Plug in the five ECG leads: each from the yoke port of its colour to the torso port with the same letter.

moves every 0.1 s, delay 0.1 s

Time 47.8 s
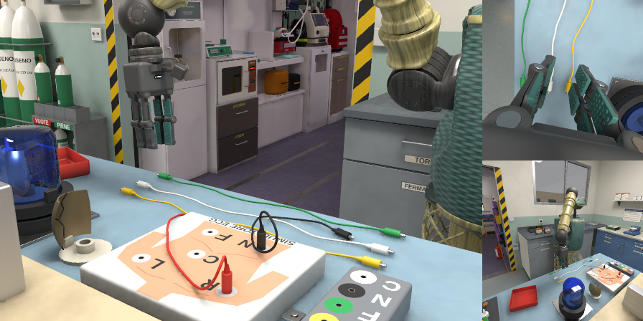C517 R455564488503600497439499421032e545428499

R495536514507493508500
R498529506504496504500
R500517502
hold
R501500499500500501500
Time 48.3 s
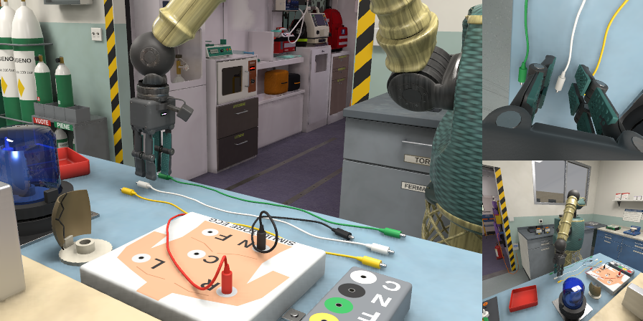C517 R453576492496600503444500417032e540433495

hold
hold
R500506499500500499487
R500512497
R500515497
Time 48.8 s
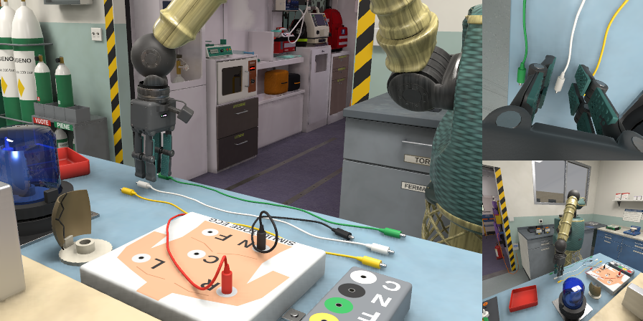C517 R453578491496600503444500417019e539434494

R500514499
R501510500
R501508500
hold
hold
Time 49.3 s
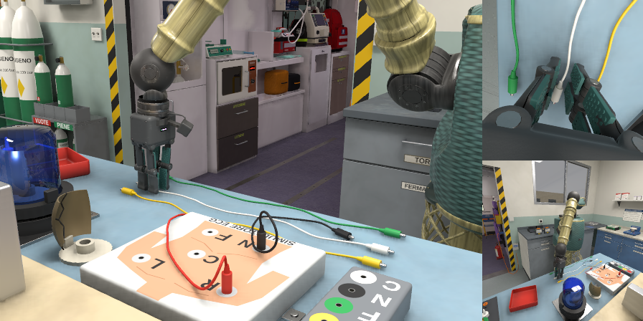C517 R453583491496600503444500417019e536436493

R500502500501500500481
hold
hold
hold
hold
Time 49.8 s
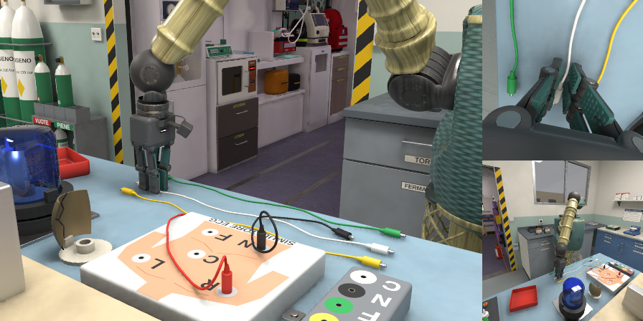C517 R453583490496600504444500417012e536436492

hold
R501488499
R502473496498501498500
R505462490495503493500
R508459485491505488500
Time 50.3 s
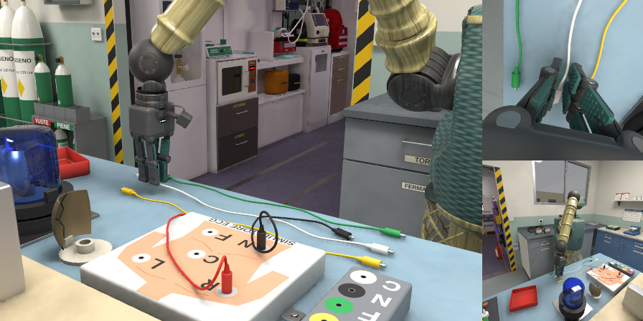C517 R454574488500600500443500418012e540432495

R509462480489506486500
R511465474489506485500
R514467468489507485500
R516470464488507486500
R516473462487506486500
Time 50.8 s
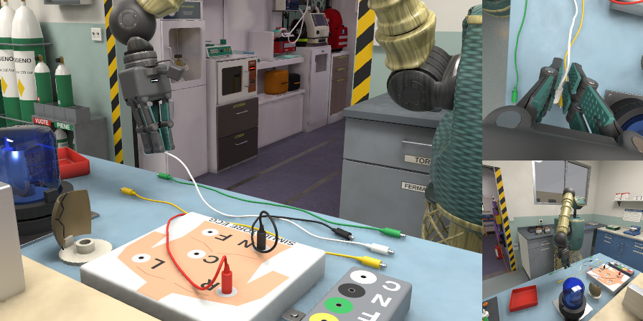C517 R461556474523595480434500425012e540428507

R517476459486506486500
R518480456486507487500
R519483453486507487500
R520486452486506487500e487505512
R519489452485506487500e485507512
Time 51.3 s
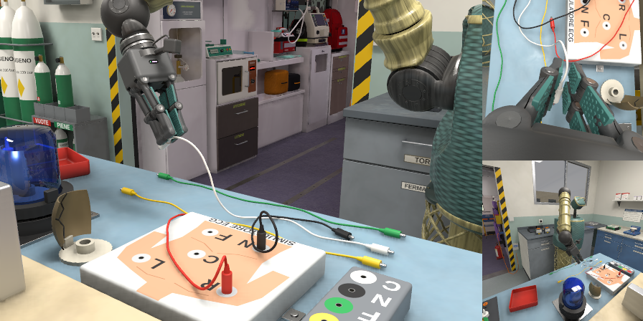C517 R470545451541580455426500433012e535428515

R518493452485507488500
R517496453485507488500
R517500454485507489500
R516503456484507489500
R514506459484507490500
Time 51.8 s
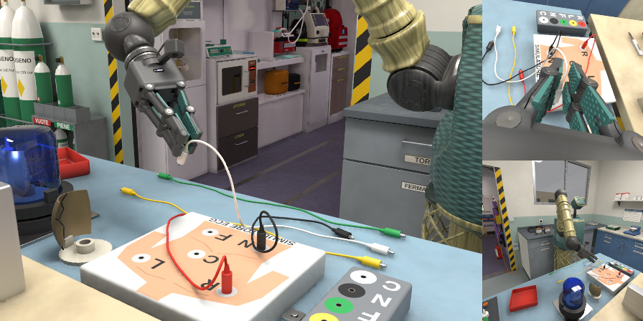C517 R479544426548555432418500442012e524435522

R512510461484507490500e467527511
R510515465484507490500
R508518468484507490500
R505521474484507491500
R503524480484506492500
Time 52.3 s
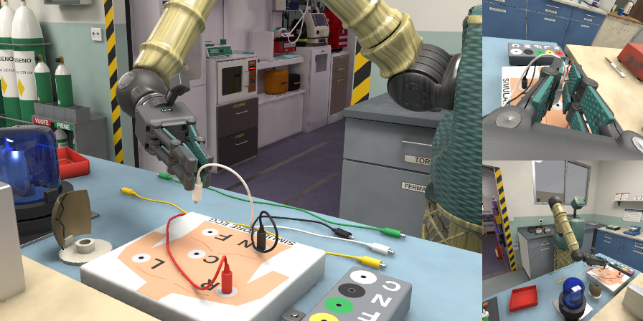C517 R484552408547525415412500452012e506452527

R500526486487505494500e467543507
R498525492491504495500e476535501
R499515496
R500505499
R501499500
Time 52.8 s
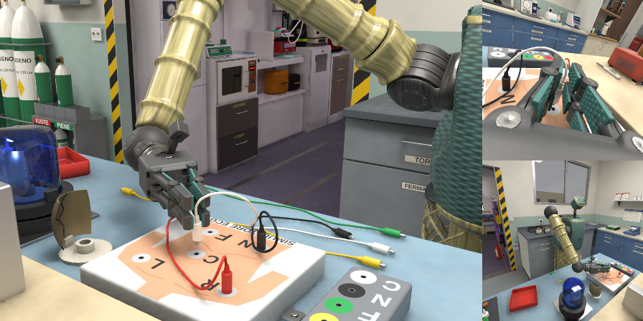C517 R484561404543509410410501457012e495467528

hold
hold
hold
R500504498499500500500
R499507497
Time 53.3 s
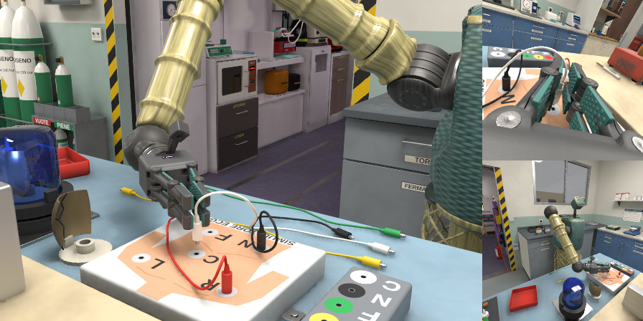C517 R484562404543509410410500457012e495467528

R499509498
R500507500
R501505500
R501505500
R501508500
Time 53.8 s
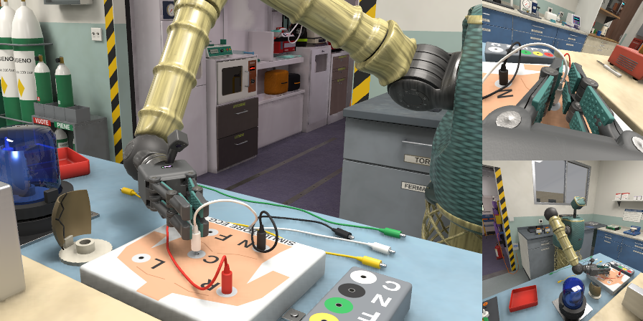C517 R483565403543508410410500457012e493470527

R500511500
R500513500
R500514500
R500513500
hold
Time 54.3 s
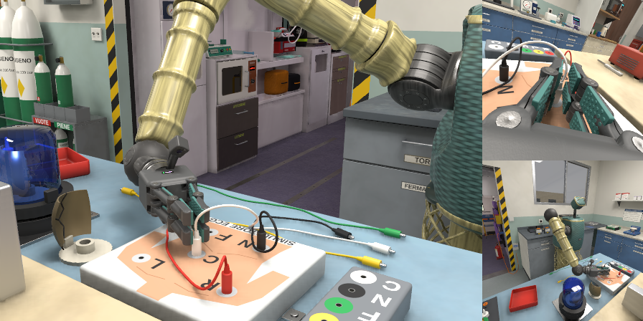C517 R483567403543508410410499457012e492472527

R499511501
hold
R499510500
R500505500501500500500
R500500499500500500500
R500499499
hold
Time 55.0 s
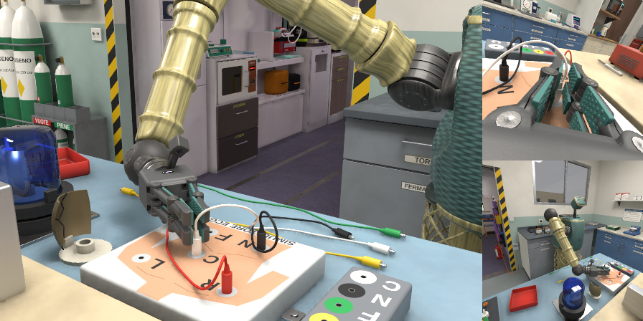C517 R483567403543508410410500457012e492472527

hold
R501498500499500500510
hold
hold
R500500500
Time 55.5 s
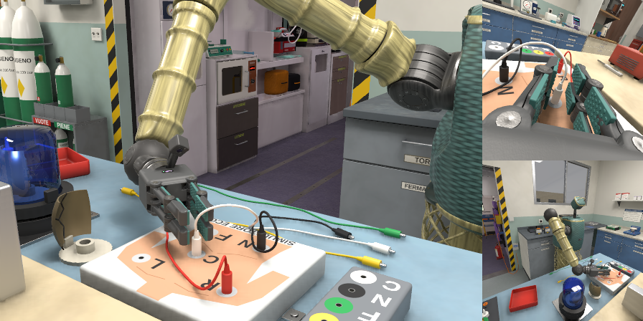C517 R483566403543507410410500457022e492472527

R498495503503500502500
R496485509508500504500e518470500
R495476515513499506500
R494473519515497507500
R491474523516496508500
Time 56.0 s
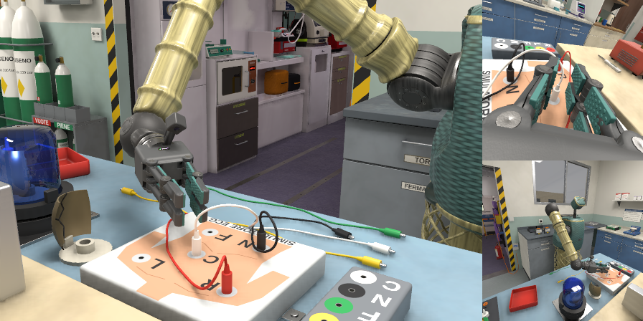C517 R481558409544525413411500455022e502457527

R488477525517495509500
R487478527517495509510
R488480528516495509500e538466481
R487482531516494510500
R486485532516494510500
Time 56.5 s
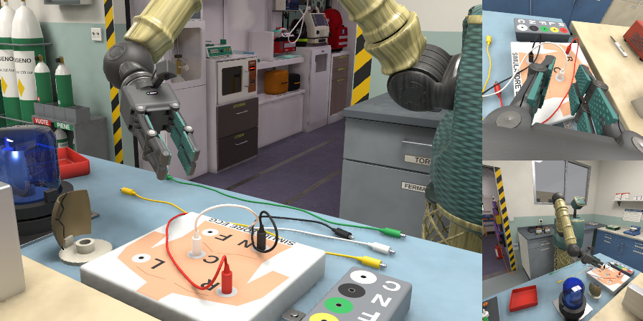C517 R474547424544555429415499447032e522437520

R485488534516494510500
R485490535516494510500
R484493536515494511500
R484496537515494511500
R483500538515494511500
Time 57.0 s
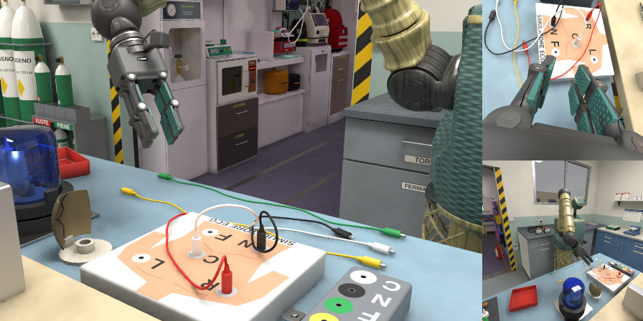C517 R464543445536581454422499438032e535429513

R483503538515494511500
R483507538515493512500e515498478
R483511539514493513500e513499478
R484516538514493513500
R484521537513493512500
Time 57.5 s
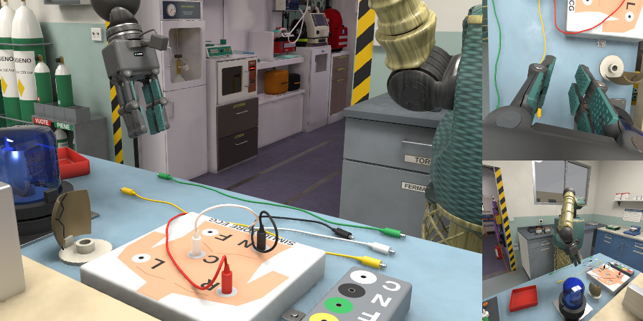C517 R455548466520596479430499429032e542428503

R484528533513492513500
R486534530513492513500
R489539526512492513500
R491543520510492513500
R494542513508493510500
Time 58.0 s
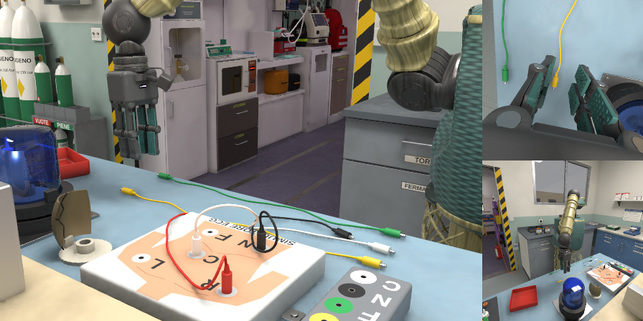C517 R449568479499600499441499419032e541433493

R497535506505496506500
R499523502503498504500
R501510501
hold
R501499500
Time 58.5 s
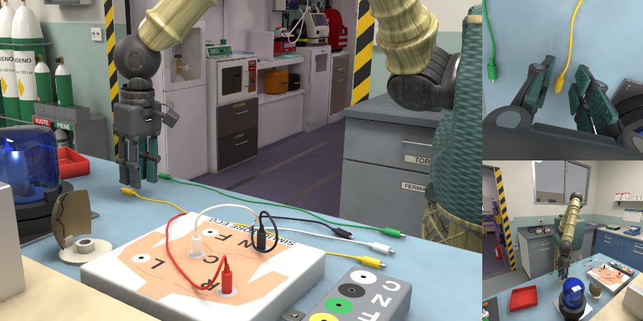C517 R448576480495600503443499418032e539437488

hold
R499504500500500499487
R498510499500499499500
R498514498
R499515499
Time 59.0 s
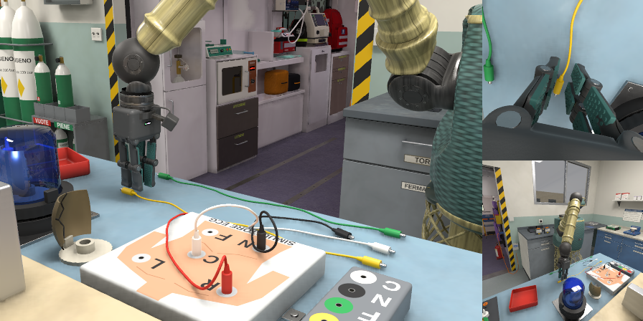C517 R447580480496600503444500417019e537439487

R500512500
R501509500
R501506500
hold
R501502499500500500481
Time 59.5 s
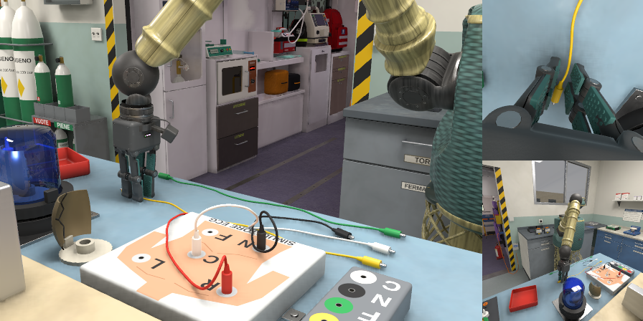C517 R447583480496600503444500417019e534441487

hold
hold
R500502499500500501500
hold
hold
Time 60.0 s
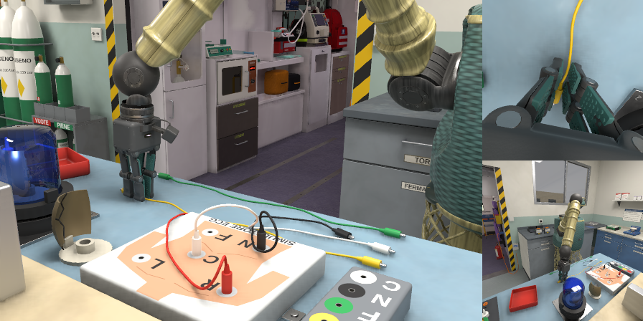C517 R448583480496600503444500417011e534441487

R501488498500500499500
R502475497499502498500
R504466493496507495500
R507466490493511492500
R507471487491514490500
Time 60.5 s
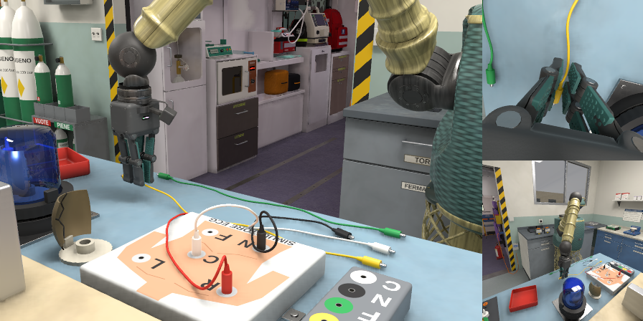C517 R450570476504600496435500424011e538436491

R507475485491515490500
R508477483491515491500
R509478481491515492500
R509480480491515493500
R509482480491516494500
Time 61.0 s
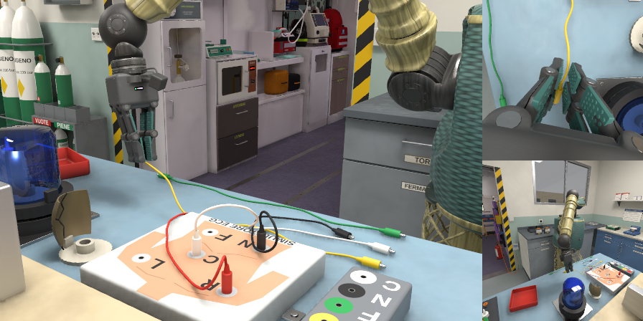C517 R453559468515597479418500443011e540431498

R510483478491516495500
R511483477490516495500
R511484476490516495500
R511487475489516496500
R511487473489515497500
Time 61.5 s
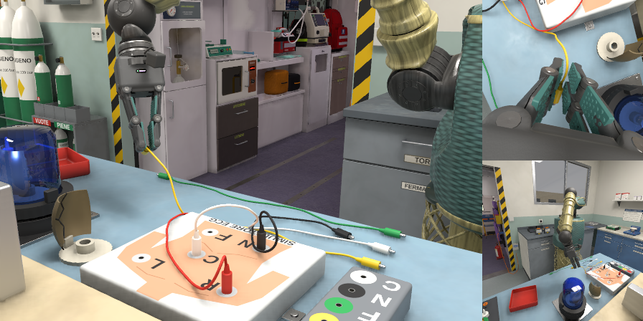C517 R459550454513589456404500473011e544427504

R512487472488515497500e509491512
R512488470488515498500e508492513
R512490468487514499500e506492517
R513491465486513499500e501493522
R514492463485512500500
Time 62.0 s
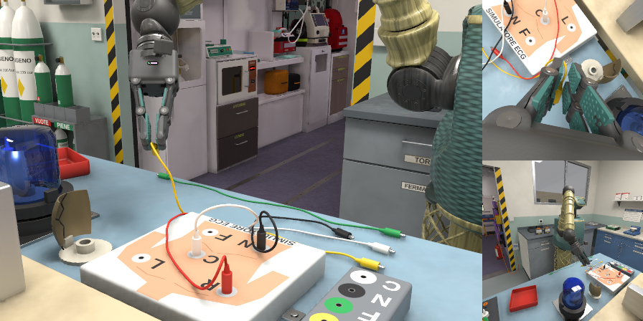C517 R465545439503578437400500496011e547422511

R514494461484511501500
R513496459483509501500
R512500458481506501500e456519548
R511504459481504502500e445530547
R508508462481503502500e445536533
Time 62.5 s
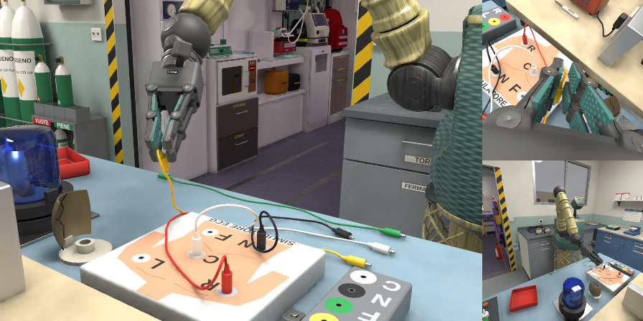C517 R472544417491554417401500511011e531429532

R506511465481502502500e456534506
R503515469480502503500e467530483
R499519474480504504500
R493522481481506504500
R488525488483508504500
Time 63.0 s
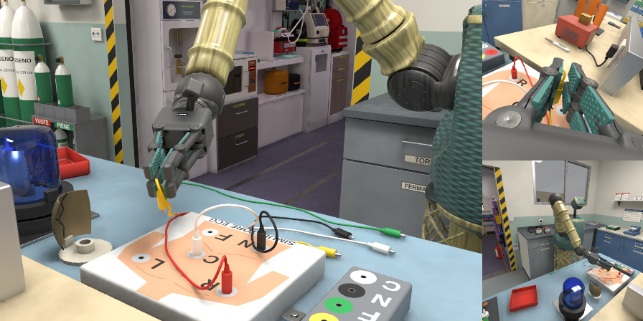C517 R472552401483523404402501517011e513445525

R487525495487507504500
R488523500492505503500
R493513501496503501500
R498505500
hold
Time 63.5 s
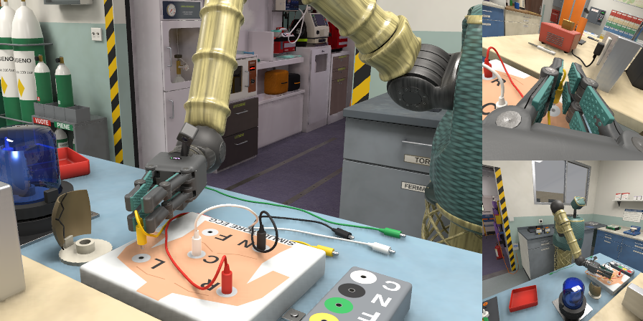C517 R467562400475509404403501525011e505456518

hold
hold
R498503501
R497506501501499501500
R498507500
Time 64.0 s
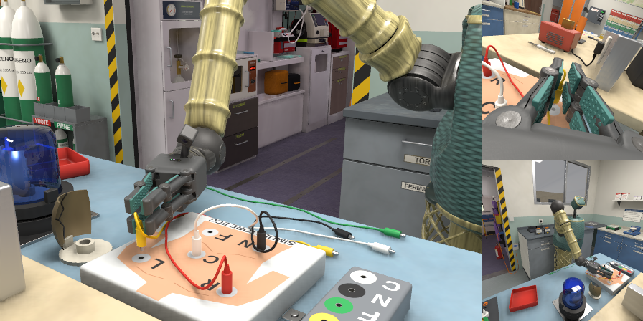C517 R467563400476510403403500524011e504457518

R500506500
R501506500
R501506500
R500507500
R500509501
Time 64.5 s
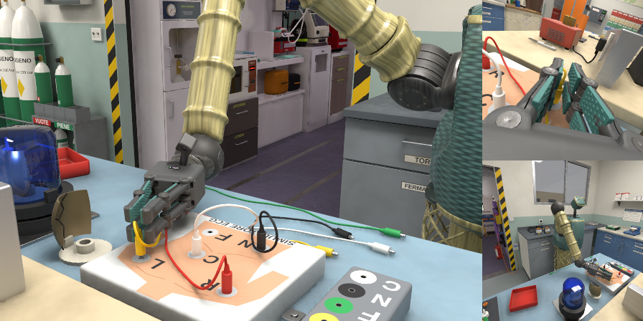C517 R467566400476509403403499524011e502459517

R500511502
R500513502
R500512501
hold
hold
